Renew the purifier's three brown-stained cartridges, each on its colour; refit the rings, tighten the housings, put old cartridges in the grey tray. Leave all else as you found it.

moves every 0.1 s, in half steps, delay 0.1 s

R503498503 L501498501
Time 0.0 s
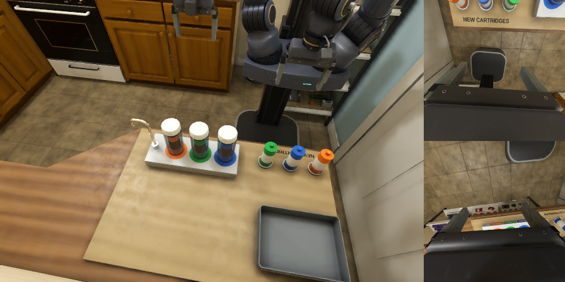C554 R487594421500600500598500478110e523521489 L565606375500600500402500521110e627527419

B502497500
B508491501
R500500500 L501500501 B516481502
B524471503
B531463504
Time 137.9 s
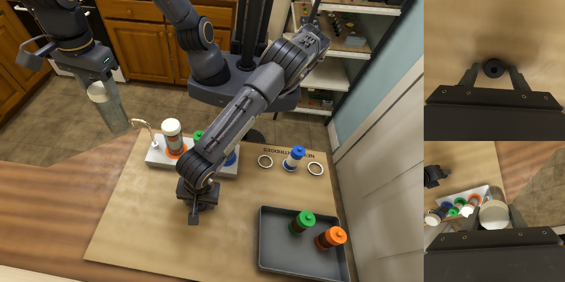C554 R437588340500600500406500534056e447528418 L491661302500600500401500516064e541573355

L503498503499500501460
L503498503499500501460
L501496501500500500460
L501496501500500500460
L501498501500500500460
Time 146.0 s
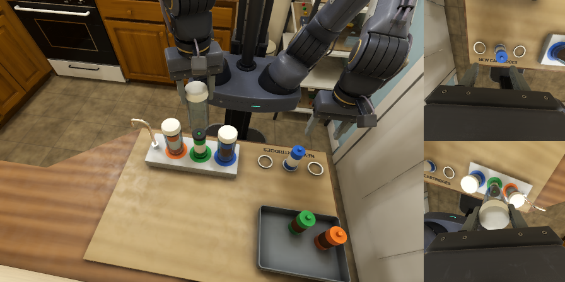C554 R491592344500600500403500475056e455526414 L574613333500600500401500516064e602521399

R500548503
R500552503
R500556503
R501568501
R501578501
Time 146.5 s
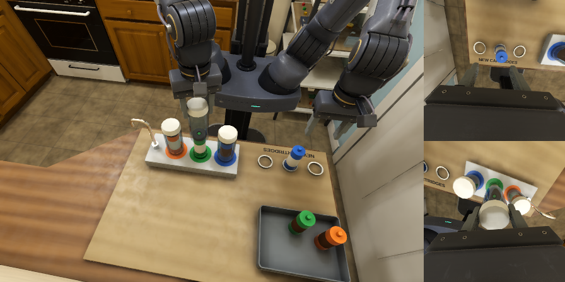C554 R490606344500600500403500475056e454528411 L574613333500600500401500516064e602521399

R500574503
R500564503
R499542501
R500528503
R499518501
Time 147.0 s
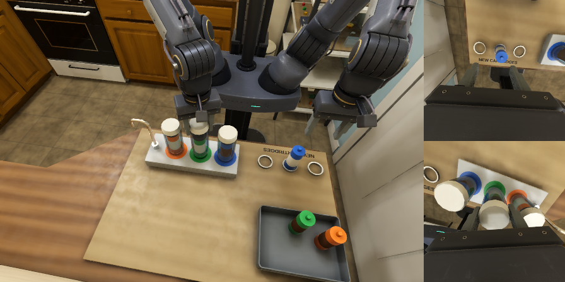C554 R491623344500600500403500475056e453531404 L574613333500600500401500516064e602521399

R500516503500508500500
R500510503500544500500
R500504503500584500500
R500504503500608500500e528488502
R500504503500610500500
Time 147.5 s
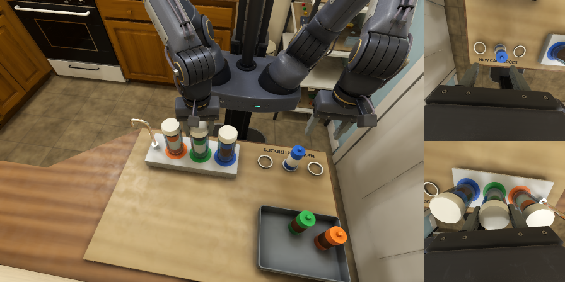C554 R491626344500600500400500504056e455531403 L574613333500600500401500516064e602521399

R500504503500612500500
R500504503500614500500
R500504503500614500500
R500504503500612500500
R500502503500612500500
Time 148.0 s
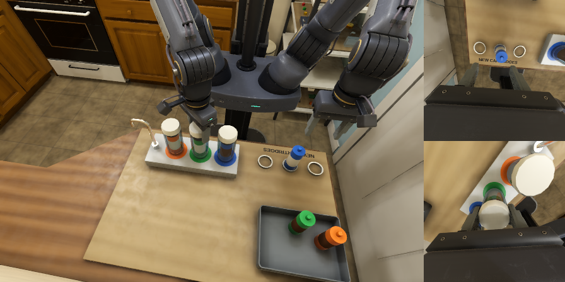C554 R490626344500600500449500586056e461528405 L574613333500600500401500516064e602522399

R501502501500612500500
R501502501500614500500
R501502501500612500500
R501502501500612500500
R501502501500612500500
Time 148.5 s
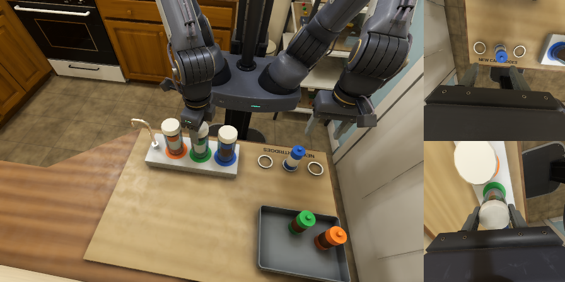C554 R490626344500600500544500590056e467526406 L574613333500600500401500516064e602522399

R501502501500612500500
R500502500500614500500
R500502500500614500500
R500502500500612500500e535494500
R500502500500612500500 L499500501
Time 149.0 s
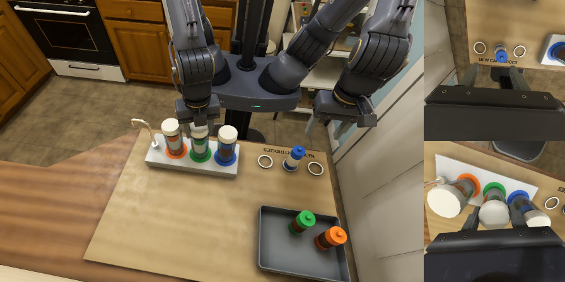C554 R490627344500600500599500512056e473524407 L574613333500600500401500516064e602522399

R500502500500612500500
R500502500500612500500
R499502501500612500500
R499502501500612500500
R499502501500614500500
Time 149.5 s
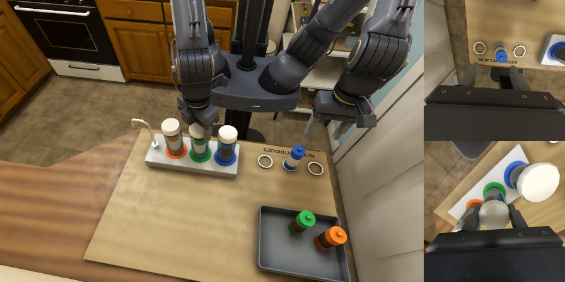C554 R491627344500600500565500424056e481523407 L574613333500600500401500516064e602521398

R499502501500614500500
R499502501500616500500
R499502501500612500500
R499502501500612500500
R499502501500612500500
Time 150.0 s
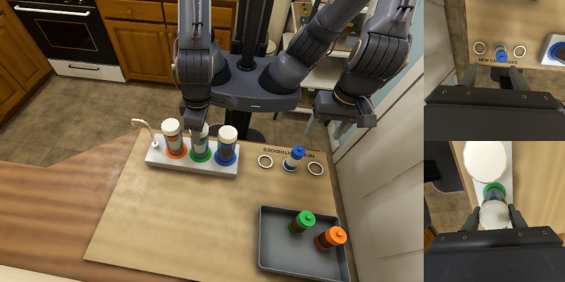C554 R491627344500600500470500405056e491523408 L574613333500600500401500516064e602521398

R499502501500614500500
R499502501500612500500
R500500503500608500500
R500500503500570500500
R500500503500528500500
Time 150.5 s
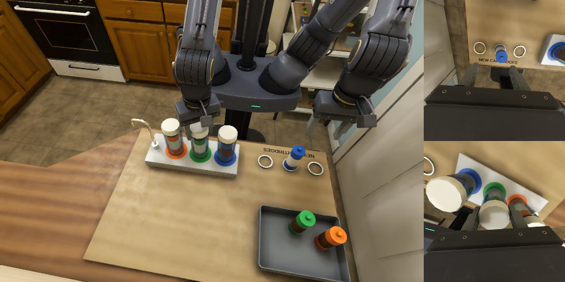C554 R491627344500600500404500472056e503525408 L574613333500600500401500516064e602521398

hold
hold
R500500503500500500511
hold
hold
hold
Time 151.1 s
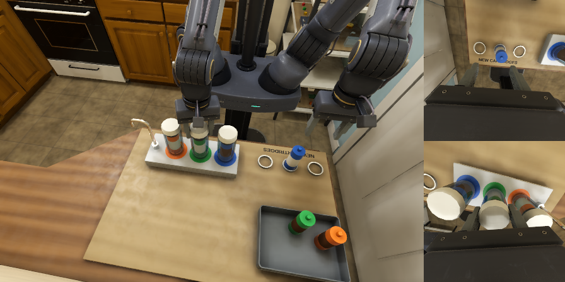C554 R491627344500600500401500484058e505525408 L574613333500600500401500516064e602521399

R499500501500492500500
R499500501500456500500
R499498501500416500500
R499498501500394500500
R499498501500392500500
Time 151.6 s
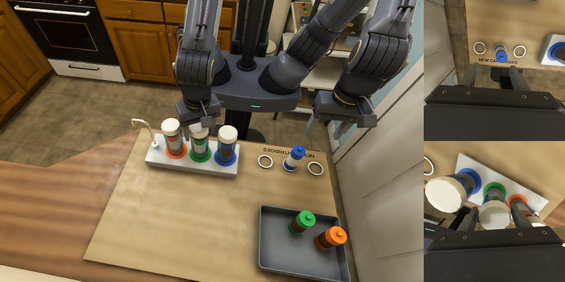C554 R491627344500600500411500455067e501524408 L574613333500600500401500516064e602521399

R499498501500390500500
R500498503500390500500
R500500503500392500500
R500500503500390500500
R499498501500390500500
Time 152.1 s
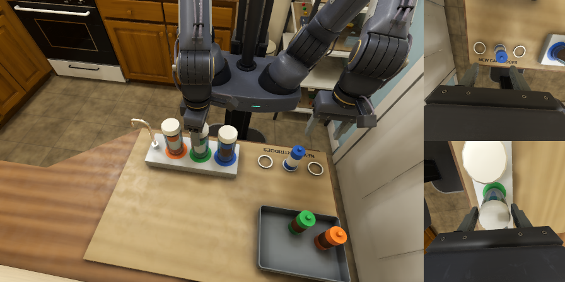C554 R491627344499600500489500401067e489523408 L574613333500600500401500516064e602521399

R499498501501390499500
R500498503501392499500
R500498503500388500500
R500500503500388500500
R499500501500390500500
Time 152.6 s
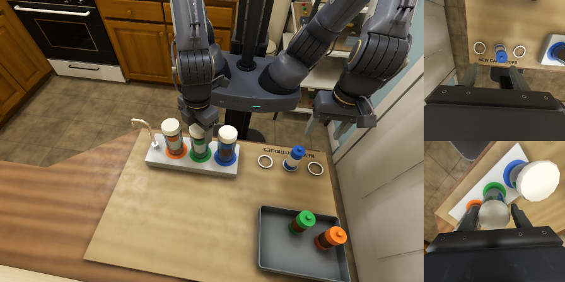C554 R491627344500600500577500436067e479523407 L573613333500600500401500516064e602521399

R499498501500388500500
R500498503500388500500
R500498503500390500500
R500500503500390500500
R500498503500392500500e481506496
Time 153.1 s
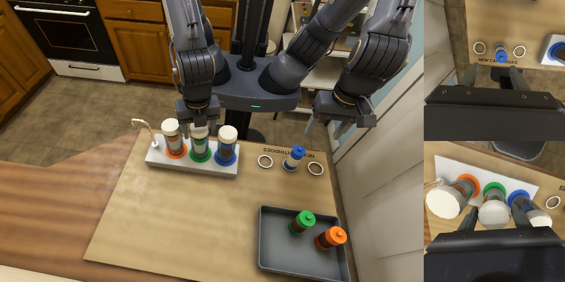C554 R490627344500600500596500529067e472524406 L573613333500600500401500516064e602521399

R500498503500390500500
R500498500500388500500
R500500500500388500500
R499500501500388500500
R500500503500390500500
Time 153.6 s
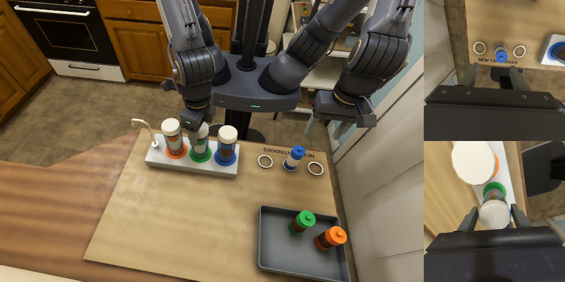C554 R490627344500600500529500596067e466526405 L573613333500600500401500516064e602522399

R500498503500390500500
R500498503500390500500
R500498503500390500500
R500500503500388500500
R501500501500390500500
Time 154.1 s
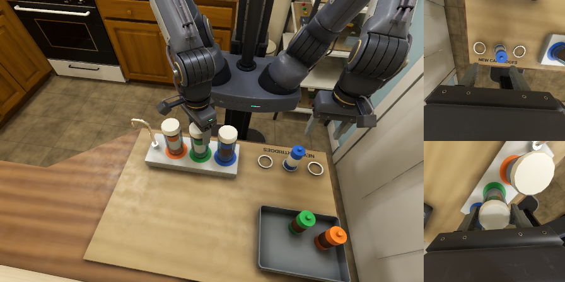C554 R490627344500600500436500577067e460529404 L573613333500600500401500516064e602522399

R501498501500390500500
R500498503500390500500
R499498501500396500500
R499500501500432500500
R501500501500474500500
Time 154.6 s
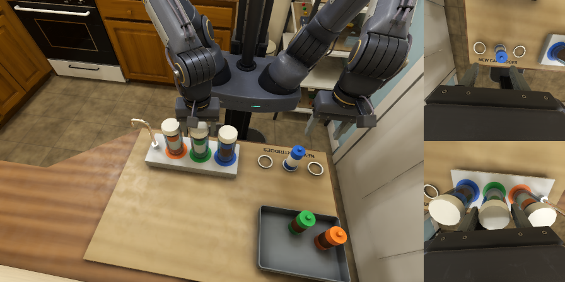C554 R490627344500600500400500490067e454532403 L573613333500600500401500516064e602522399

hold
R500498503500500500460
R499498501500500500460
R499498501499500499460
R500498503499502499460
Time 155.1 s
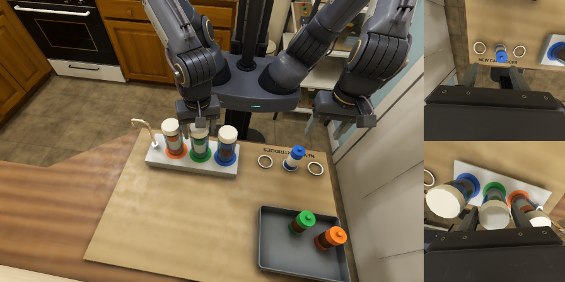C554 R490627344500600500402500478064e453532403 L573613333500600500401500516064e602522399

R500498503500502500490
R500498503500500500490
R500498503500506500490
R500498503500544500500
R500500503500584500500
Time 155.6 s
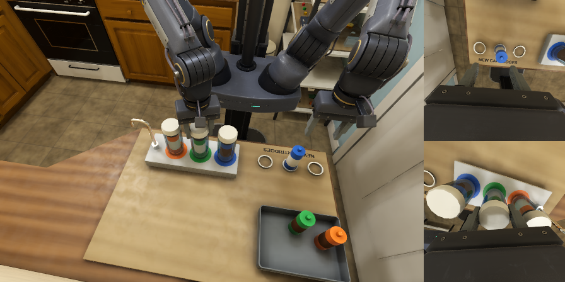C554 R491627344500600500402500480056e453532403 L573613333500600500401500516064e602522399

R500500503500606500500e527486503
R500500503500610500500
R500500503500610500500
R500500503500608500500
R500500503500610500500
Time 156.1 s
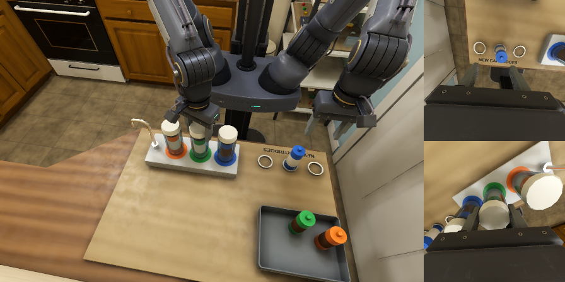C554 R490627344500600500422500563056e459529404 L573613333500600500401500516064e602521399

R500500503500610500500
R501500501500610500500
R501500501500610500500
R501500501500610500500
R501500501500612500500
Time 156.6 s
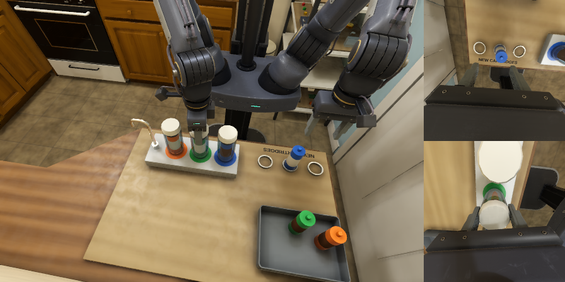C554 R490627344500600500509500600056e465527405 L573613333500600500401500516064e602521399

R501500501500610500500
R501500501500610500500
R501500501500610500500
R500500500500608500500
R500500500500610500500
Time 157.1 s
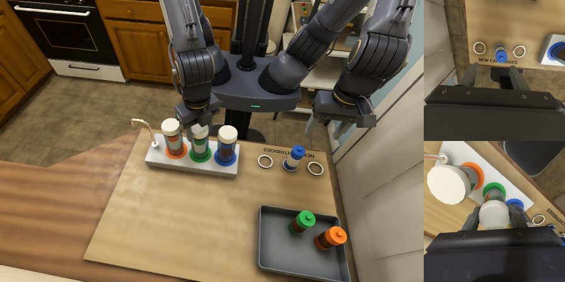C554 R490627344500600500589500547056e471525406 L573613333500600500401500516064e602521399

R500500500500612500500
R500500500500612500500e535494503
R500500500500612500500
R500500500500610500500
R499500501500610500500
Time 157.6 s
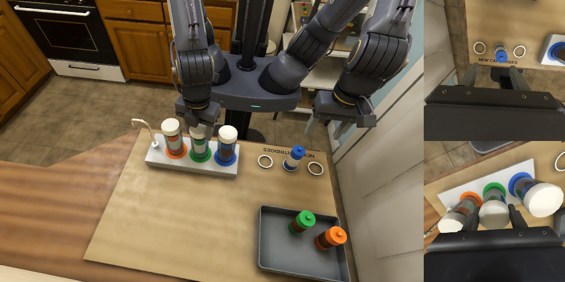C554 R491627344500600500588500452056e478523407 L574613333500600500401500516064e602522398

R499500501500608500500
R499500501500610500500
R499500501500612500500
R499500501500610500500
R499500501500612500500
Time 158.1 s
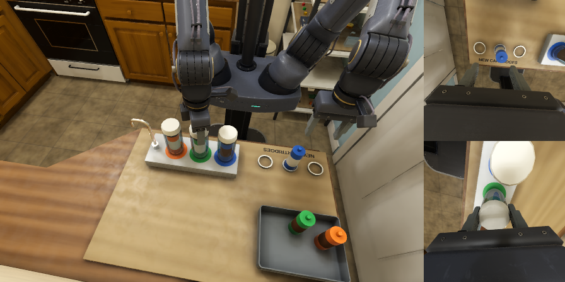C554 R491628344500600500509500400056e487523407 L574613333500600500401500516064e602522399

R499500501500610500500
R499500501500612500500
R499500501500612500500
R499500501500610500500
R500500503500602500500
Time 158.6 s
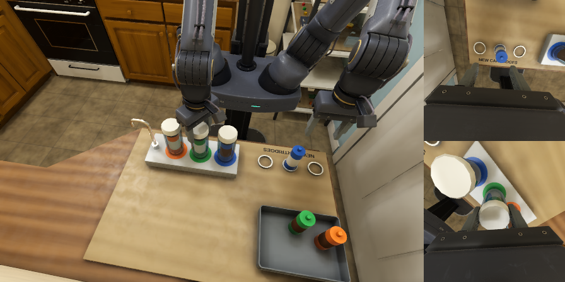C554 R491628344500600500421500439056e498524408 L574613333500600500401500516064e602522399

R500498503500566500500
R500498503500526500500
hold
hold
R500498503500500500511
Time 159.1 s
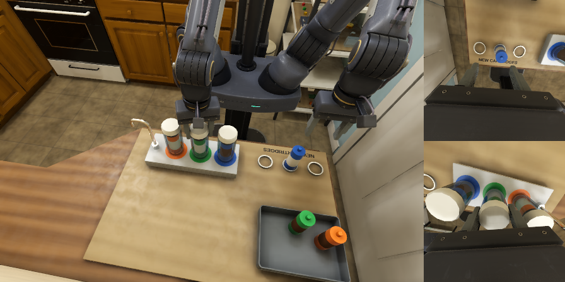C554 R491628344500600500401500484056e505525408 L574613333500600500401500516064e602521399

hold
hold
hold
R499500501500492500500
R499500501500456500500
R499500501500416500500
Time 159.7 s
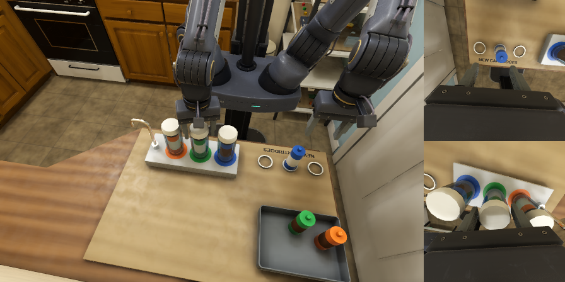C554 R491628344500600500402500482067e505525408 L574613333500600500401500516064e602521399

R499498501500394500500
R499498501500388500500
R499498501500390500500
R500498503500388500500
R500498503500392500500
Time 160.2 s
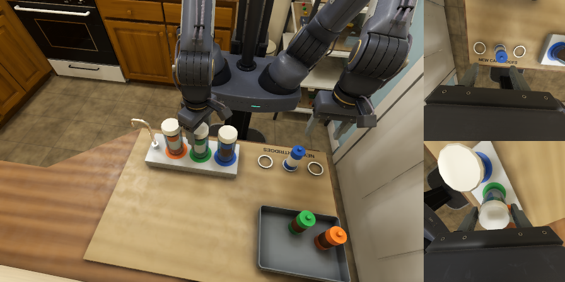C554 R491628344500600500452500413067e493523407 L574613333500600500401500516064e602521399

R499498504500388500500
R500500503500390500500
R500500503500388500500
R499498501500390500500
R499498501500388500500
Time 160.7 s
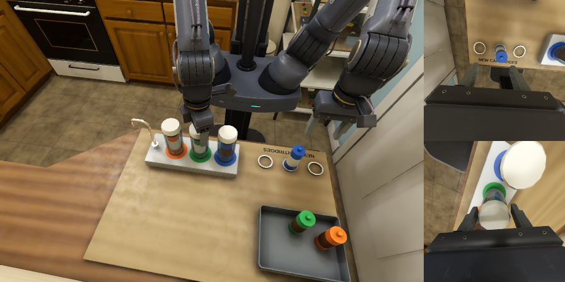C554 R491628344500600500545500411067e483523407 L574613333500600500401500516064e602521399

R499500501500390500500
R500500503500392500500
R500498503500388500500
R500498503500390500500
R499498501500388500500
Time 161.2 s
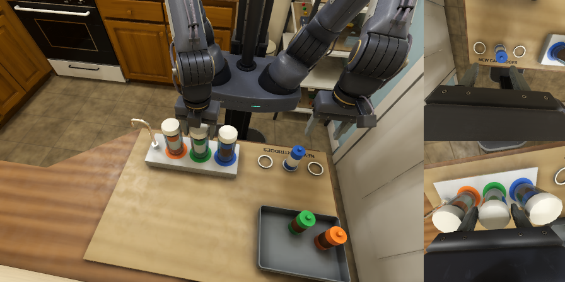C554 R491628344500600500599500489067e474524406 L573613333500600500401500516064e602521399

R499500501500390500500
R501498501500392500500
R501498501500388500500
R500498503500388500500e483506495
R499500501500390500500
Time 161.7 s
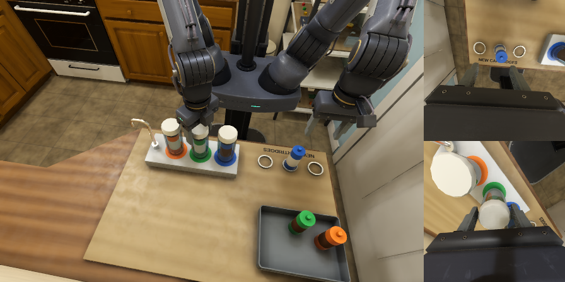C554 R491628344500600500564500577067e467526405 L573613333500600500401500516064e602521399

R500500503500388500500
R500500503500390500500
R500498503500390500500
R500498503500390500500
R500498500500390500500
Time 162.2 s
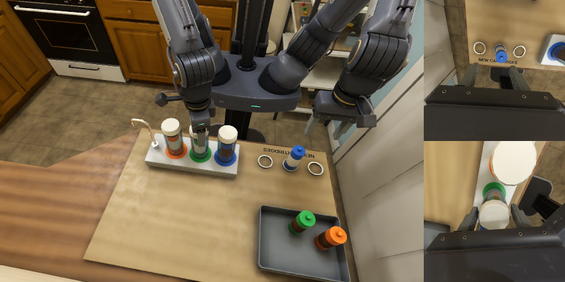C554 R490628344500600500470500595067e462528404 L573613333500600500401500516064e602521399

R500500503500390500500
R500500503500390500500
R500500503499392499500
R500498500499390499500
R500498503500396500500
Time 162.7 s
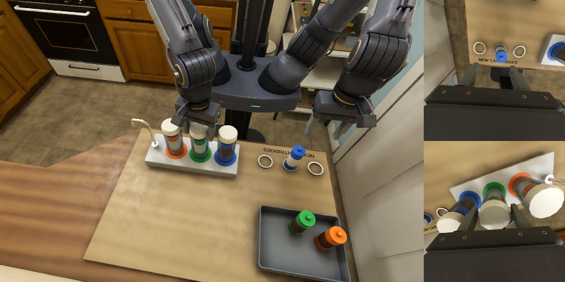C554 R490628344500600500404500528067e456530403 L573613333500600500401500516064e602521399

R501498501500434500500
R501500501500474500500
hold
R500498503500500500460
R500498503500502500460
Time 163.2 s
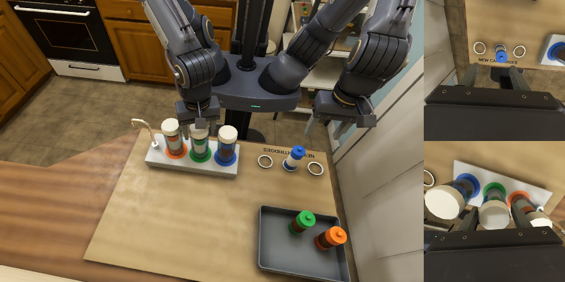C554 R491628344500600500402500478067e453532402 L573613333500600500401500516064e602521399

R499498501500502500460
hold
hold
R500500503499500501460
R500500503499506501490
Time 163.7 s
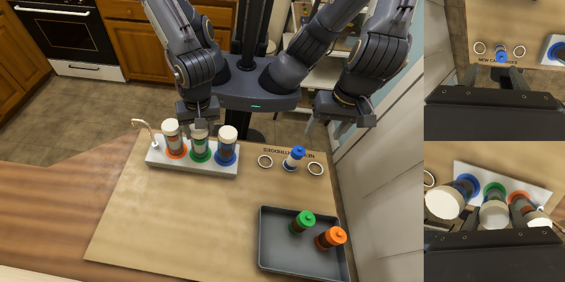C554 R491628344500600500402500479056e453532402 L573613333500600500401500516064e602521399

R500500503500542500490
R500500503500584500490
R500500503499608501500
R500500503500612500500
R500500503500612500500
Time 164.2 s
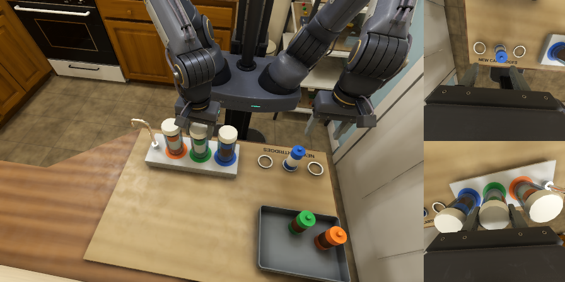C554 R490628344500600500407500537056e456531403 L573613333500600500401500516064e602521399

R500500503500610500500
R500500503500610500500
R500500503500610500500
R501500501500610500500
R501500501500612500500e531490502
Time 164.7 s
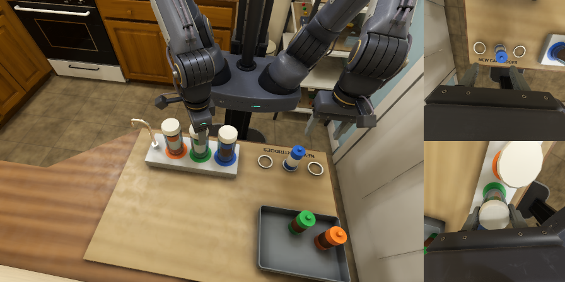C554 R490628344500600500480500598056e461528404 L573613333500600500401500516064e602521399

R501500501500610500500
R501500501500610500500
R501500501500612500500
R501500501500610500500
R501500501500610500500
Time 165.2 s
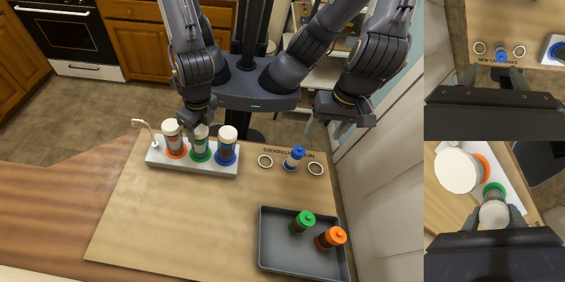C554 R490628344500600500571500570056e468525405 L573613333500600500401500516064e602521399

R500500500500608500500
R500500500500610500500
R500500500500612500500
R500500500500610500500
R500500500500612500500
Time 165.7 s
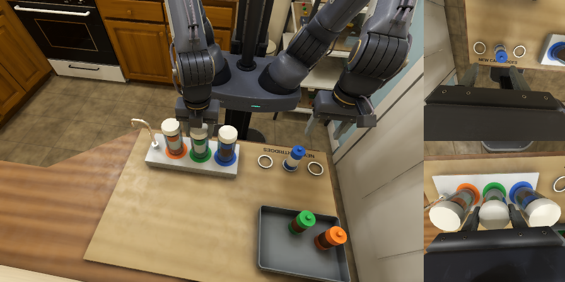C554 R491628344500600500598500480056e475524406 L573613333500600500401500516064e602521399

R500500500500612500500
R499500501500608500500
R499500501500612500500
R499500501500610500500
R499500501500612500500e544500500
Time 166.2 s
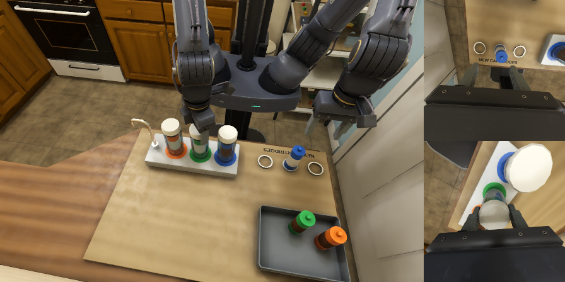C554 R491628344500600500537500407056e483523407 L574613333500600500401500516064e602521398

R499500501500612500500
R499500501500610500500
R499500501500608500500
R499500501500608500500
R499500501500612500500
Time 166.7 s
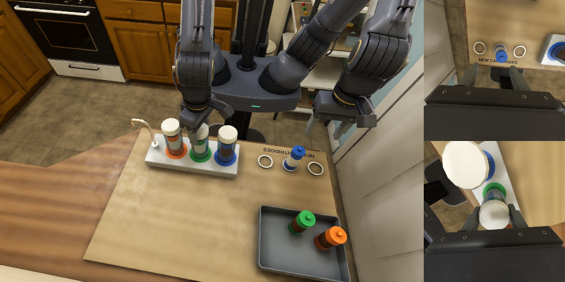C554 R491628344500600500443500418056e494523407 L574613333500600500401500516064e602521399

R499500501500612500500
R500500503500604500500
R500500503500566500500
R500500503500530500500
hold
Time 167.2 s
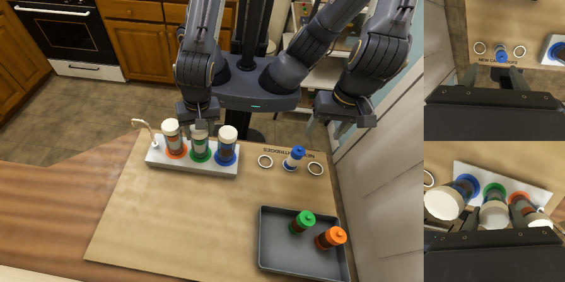C554 R491628344500600500402500479056e505525407 L574613333500600500401500516064e602521399

hold
R499500504500510500512
hold
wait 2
R500494503
R499474501
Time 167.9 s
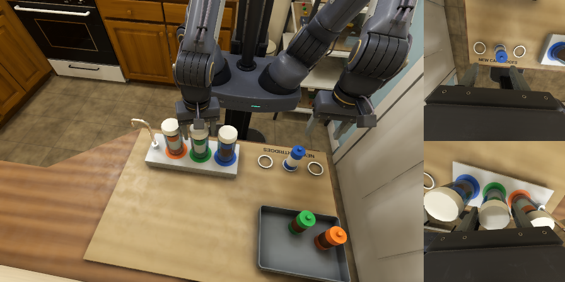C554 R490629344500600500402500483068e505525407 L574613333500600500401500516064e602521399

R500452500
R499436501
R503432503500498500500
R517446500500494500500
R541466495500490500500
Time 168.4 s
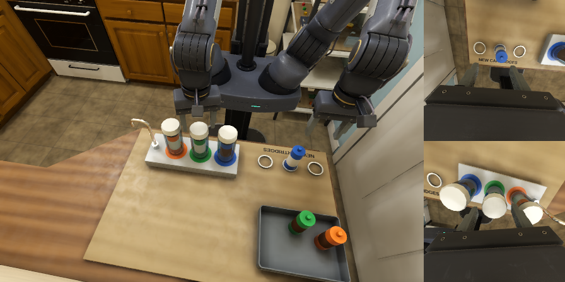C554 R491617344500600500401500483068e504523413 L574613333500600500401500516064e602521399

R568488490500482500500
R586502488500476500500
R582506489500476500500
R562506493500482500500
R531502496
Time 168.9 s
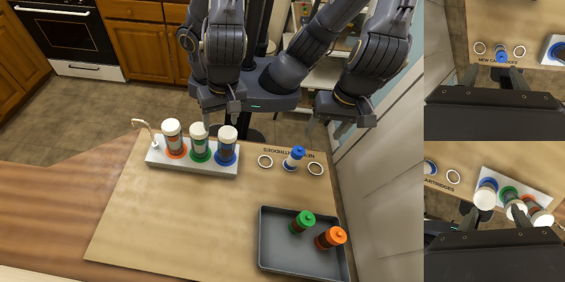C554 R508613341500600500405500468068e509524414 L574613333500600500401500516064e602521399

hold
hold
hold
hold
hold
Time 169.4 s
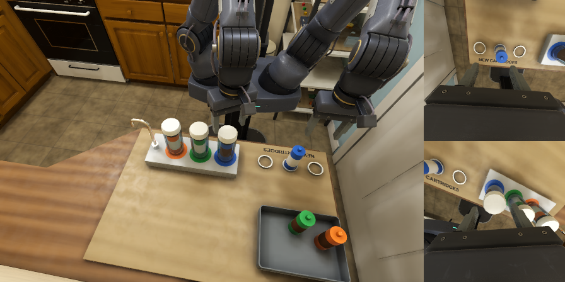C554 R512614341500600500407500464068e511525413 L574613333500600500401500516064e602521399

hold
R496500502
hold
R499498501
hold
R500502503
R500522503
R500544503
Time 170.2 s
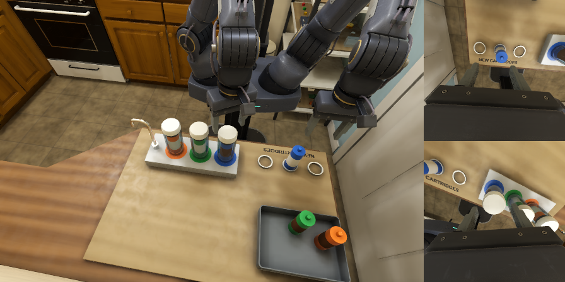C554 R511614340500600500407500464068e511525413 L574613333500600500401500516064e602521399

R500558503
R499558504
R497546503
R499528501
R500512503
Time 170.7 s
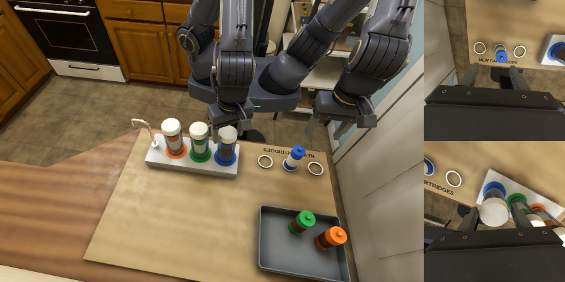C554 R511627341500600500407500464068e514528408 L574613333500600500401500516064e602521399

R500502503
hold
R499498501500500500460
R499498501500500500460
R499500501500500500460
hold
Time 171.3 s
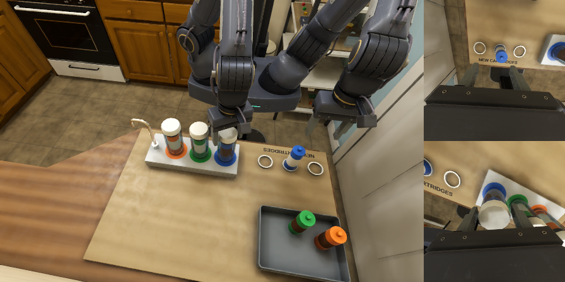C554 R512629340500600500407500464068e514528407 L574613333500600500401500516064e602521399

hold
R497498503500500500460
R497498503500492500490
R499498501500454500490
R499496501500414500490
